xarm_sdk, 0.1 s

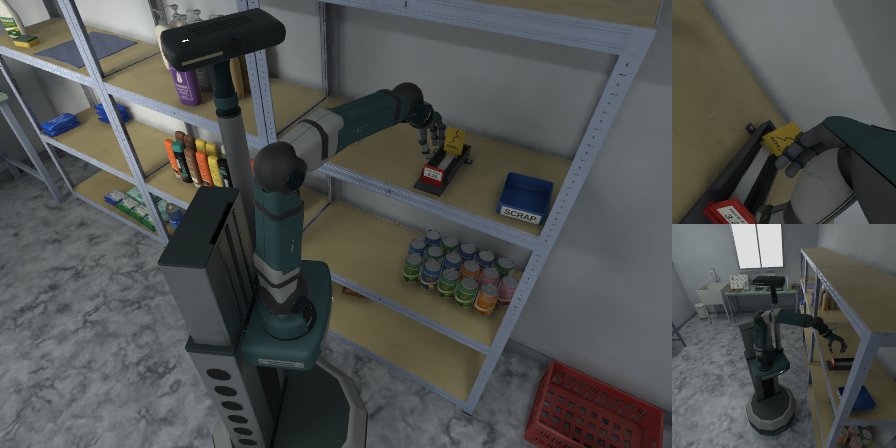R 398 402 113, 26 -1 -97, 41 91 10, 44, tips 15 17 124, 21 76 125, 4 77 125. Base. Camera 270 -601 768, -10 72 -69, 99 12 -2
arm.set_servo_cartesian([398.0, 402.0, 113.5, 174.1, 14.0, 154.2])
arm.set_gripper_position(389)
arm.move_thumb(14.8, 17.4, 124.1)
arm.move_index(21.1, 76.0, 125.5)
arm.move_middle(4.1, 76.5, 125.4)
base.move(0.0, 0.0, 0.0)

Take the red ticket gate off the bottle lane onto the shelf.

arm.set_servo_cartesian([402.4, 391.9, 99.4, 174.1, 14.5, 153.7])
arm.set_gripper_position(300)
arm.move_thumb(14.8, 22.3, 124.1)
arm.move_index(21.1, 71.1, 125.5)
arm.move_middle(4.1, 71.5, 125.4)
